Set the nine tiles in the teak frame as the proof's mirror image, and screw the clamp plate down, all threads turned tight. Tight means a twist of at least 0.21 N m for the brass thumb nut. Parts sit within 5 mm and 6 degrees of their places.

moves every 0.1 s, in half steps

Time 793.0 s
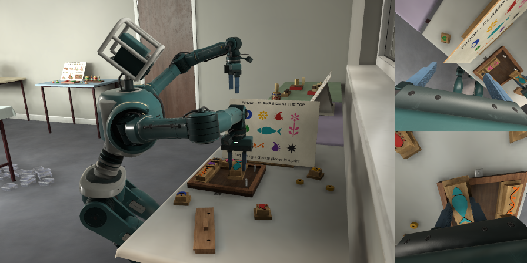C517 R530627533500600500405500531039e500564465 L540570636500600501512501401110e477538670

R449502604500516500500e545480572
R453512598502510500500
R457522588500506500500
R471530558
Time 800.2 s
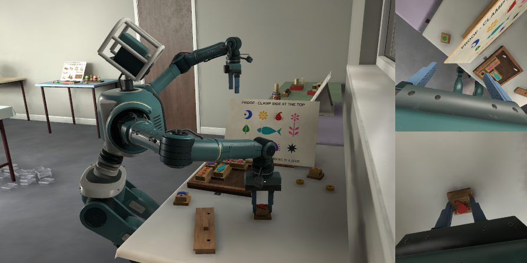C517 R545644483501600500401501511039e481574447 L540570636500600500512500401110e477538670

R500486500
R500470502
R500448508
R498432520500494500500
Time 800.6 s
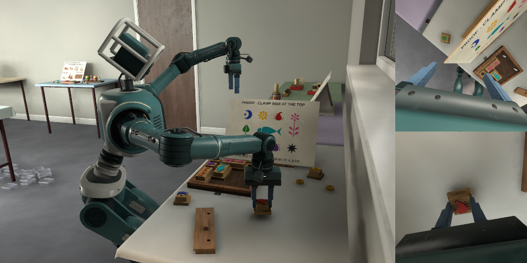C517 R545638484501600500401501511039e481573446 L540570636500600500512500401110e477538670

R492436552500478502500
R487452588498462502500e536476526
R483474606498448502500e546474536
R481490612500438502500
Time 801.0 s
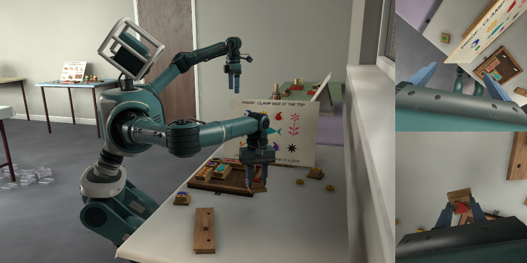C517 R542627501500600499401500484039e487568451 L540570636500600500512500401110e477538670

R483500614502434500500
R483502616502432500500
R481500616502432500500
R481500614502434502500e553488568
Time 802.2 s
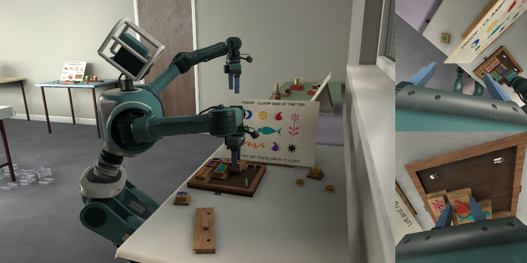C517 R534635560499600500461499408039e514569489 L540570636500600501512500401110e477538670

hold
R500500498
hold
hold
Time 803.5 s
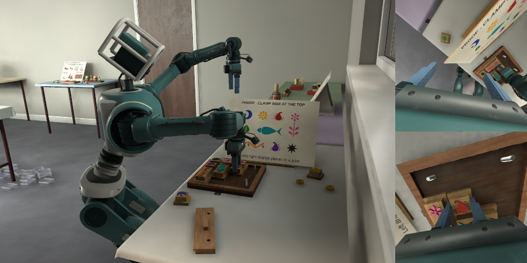C517 R534640560500600500460500408039e515571490 L540570636500600500512500401110e477538670

R500502500
hold
hold
R500502500500500500510 L508500514500498500460
R500500500500500500507 L516502532500492500460
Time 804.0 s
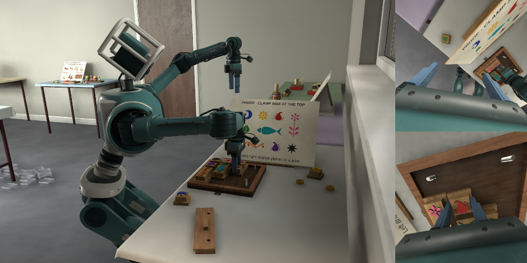C517 R534641560500600500460500408046e515571490 L541570638500600500514500401100e478538670

R500492500 L526512554500468500460
R500478500 L531520570500444500460
R500466500 L527526568500426500467
R500458496 L519532558500416500500
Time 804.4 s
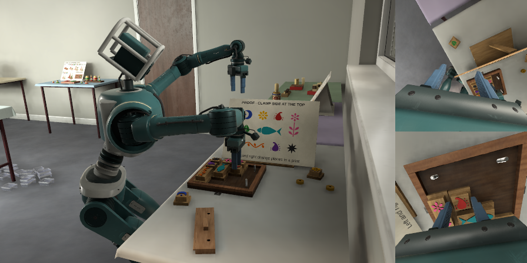C517 R534635560500600500460500408046e514569490 L547575652500600500556500417064e478541672

R502450476 L514538548500414500500e494508512
R504444450 L510542544500414500500
R507448420 L506544538502414500500
R509458396 L504550534502412500500
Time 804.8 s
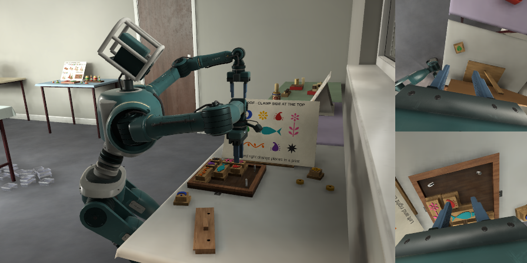C517 R535624547500600500460500408046e510564480 L549584661499600500595501469054e477544675

R509466384e447490410 L502554530500412500500
R509470380e441492415 L500556528500412500500
R509472382 L498556526500414500500
R509472382 L498556522500414500500
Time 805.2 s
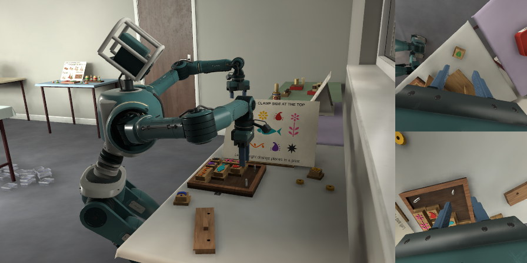C517 R537617521500600500460500408046e497563461 L549597667499600500594501534054e475548679

R509470382 L498558518500412500500
R511470382 L498560518500412500500e496510510
R509474390 L498560512500412500500
R509476402 L498560504500412500500
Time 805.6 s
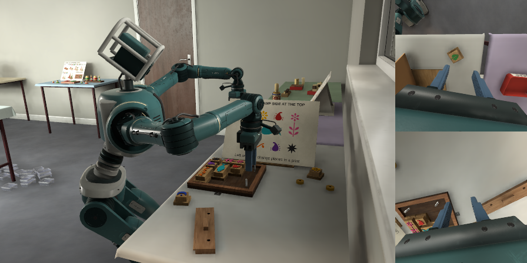C517 R538611496500600501460501408046e483566449 L548610670499600500552501585054e475551681

R507482428 L498562492500412500500e502530512
R504490456 L500566480500416500500e508528506
R502496480 L500578472500430500500
L498584468500448500500
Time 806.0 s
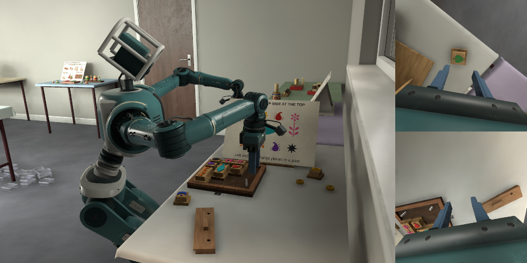C517 R539609487500600500460500408046e479567446 L548626665500600500498500600054e476556682

L498572478500472500500e510538504
L500552490
L500530498
L500512498
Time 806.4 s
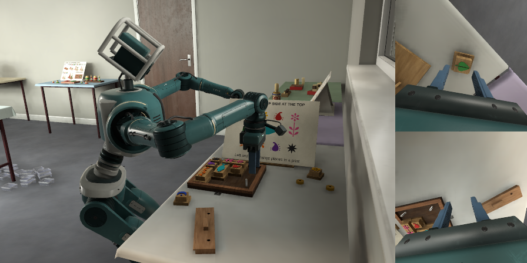C517 R539609487500600500460500408046e479567446 L548636663500600500490500599054e478562683

L500502500
hold
hold
hold
L494510500500498500500
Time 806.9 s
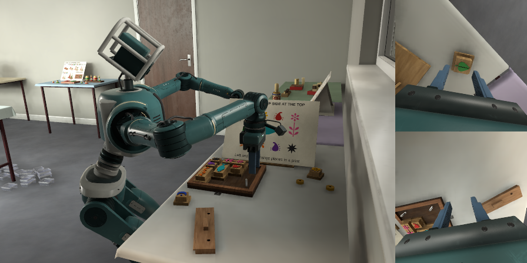C517 R539609487500600500460500408046e479567446 L548636663500600499490500599054e478562683

L488522502
L492530502
L498532500
L500526500
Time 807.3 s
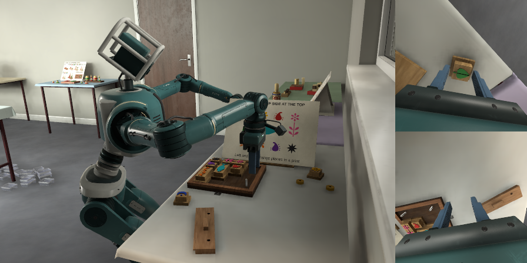C517 R539609487500600500460500408046e479567446 L546643663500600500489500599054e478565683

L500516500
L500508500
hold
hold
L500500500500500500475
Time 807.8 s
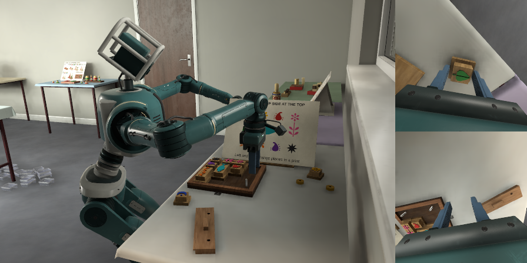C517 R539609487500600500460500408046e479567446 L546644663500600500489500599054e478566683

hold
hold
hold
hold
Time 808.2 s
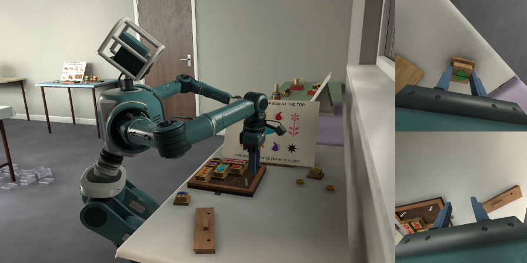C517 R539609487500600500460500408046e479567446 L546644663500600500489500599039e478566683

hold
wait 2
L500484500
L498464500
L488438500
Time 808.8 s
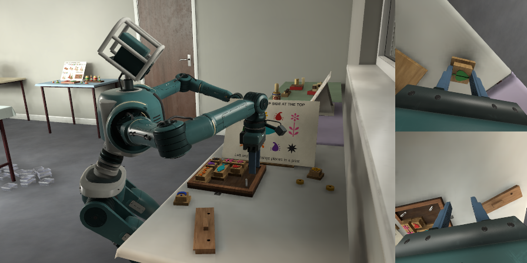C517 R539609487500600500460500408046e479567446 L546639663500600500489500599039e477564684

L470422500
L436432499
L404456497e418478547
L392464497e410488547
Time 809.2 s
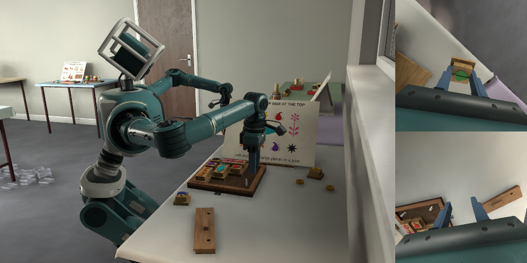C517 R539609487500600500460500408046e479567446 L530626663501600500489500599039e465558691

L398454497e414496539
L424428497
L450404500
L476390500
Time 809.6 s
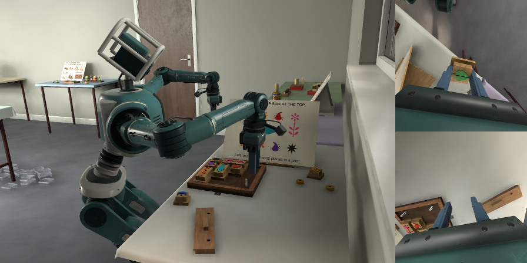C517 R539609487500600500460500408046e479567446 L515609662501600499489501599039e449557697

L492384500
L498382500e504454482
L500384500e504452480
L500392500e508456478
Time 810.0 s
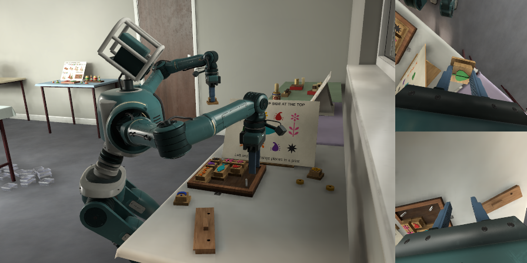C517 R539609487500600500460500408046e479567446 L515583663500600499489501599039e449548694

L500406500502500500500
L502434498
L502460498
L500482502
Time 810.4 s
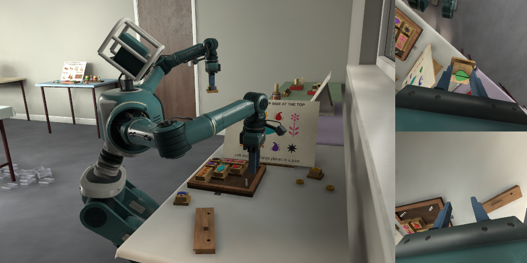C517 R539609487500600500460500408046e479567446 L515570662500600500489500599039e451542691

hold
hold
hold
B500500498
B500501491
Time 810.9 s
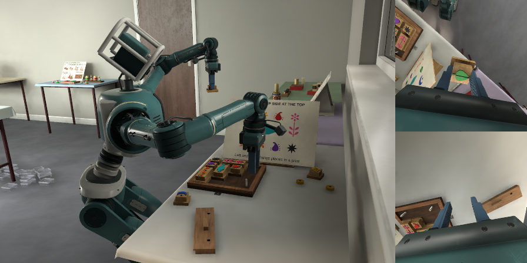C517 R538609487500600500460500408046e479567446 L515570662500600500490500599039e451542691

B500501482
B500502473
B500502464
B500503456
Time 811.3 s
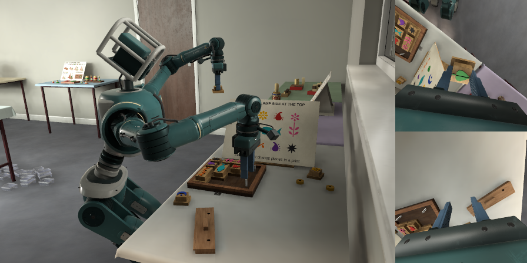C517 R530609477500600500452500413046e469567442 L523570654500600500499500600039e460542689

B500503449
B500504442
B500504435
B500504430
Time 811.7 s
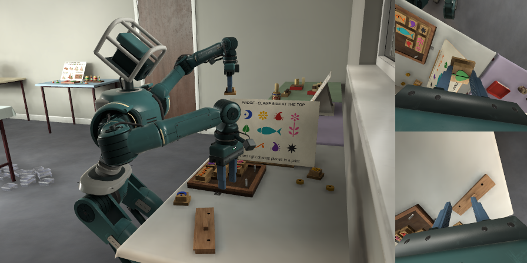C517 R512609460500600500436500423046e446567437 L537570635500600500517500598039e481542682

L500498498 B500504426
B500505423
B500505421
B500505419
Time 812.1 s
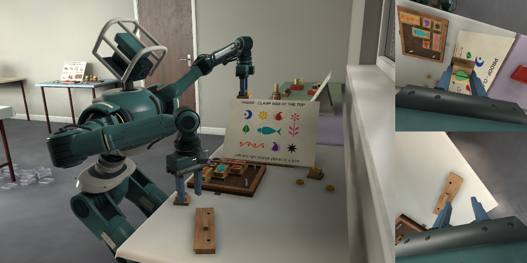C517 R483609444500600500420500440046e415567437 L550570608500600500540500592039e506542666

B500505419
L500500500 B500505421
B500505424
B500505427
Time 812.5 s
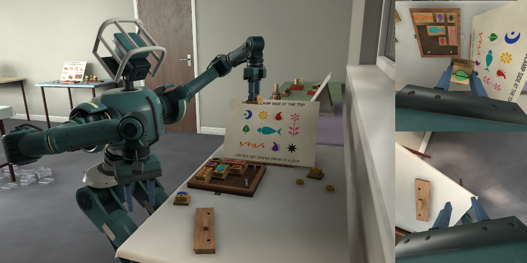C517 R452609435500600500408500461046e383567445 L556570578500600500561500579039e527542645

B500505431
B500504436
B500503442
B500503449
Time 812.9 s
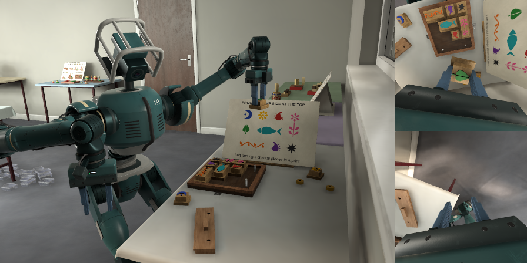C517 R426609433500600500402500479046e359567457 L555570554500600500575500566039e540542625

B500503457
B500503466
B500502474
B500501483
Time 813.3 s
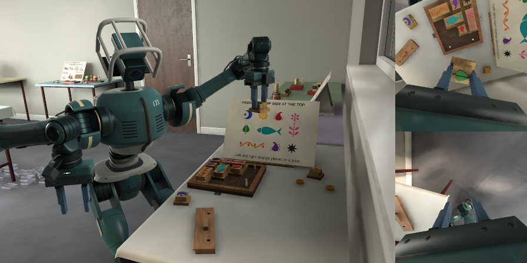C517 R413609434500600500401500489046e348567465 L553570542500600500581500559039e546542612

B500500492
hold
hold
hold
hold
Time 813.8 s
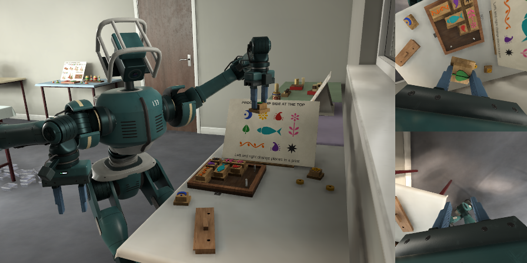C517 R412609435500600500401500490046e346567467 L553570541500600500581500558039e546542611

L492510500
L480526500500504500500
L464548500500514500500
L450566502500526500500
